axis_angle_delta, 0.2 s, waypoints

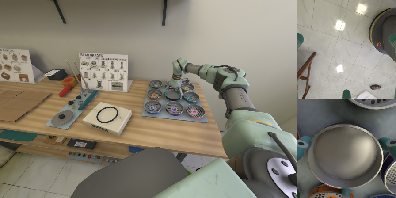R 572 -447 40, 0 -1 -100, -70 71 -1, 113, tips 0 -68 148, 55 31 147, -55 30 147. L 282 518 214, 0 1 -100, 30 -95 -1, 142, tips 0 82 147, 71 -41 147, -71 -41 147. Base. Head -23 43. Camera 101 -33 543, 67 -29 -68, -40 -92 0

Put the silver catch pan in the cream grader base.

right position: 0.0 0.7 3.5; gripper: 9.8; thumb: 0.0 1.2 0.1; index: -1.9 -1.0 0.1; middle: 1.8 -1.0 0.1
left position: 0.0 0.0 0.0; rotation: -0.94 -0.33 -0.01 0.1
base: 0.0 0.0 0.0
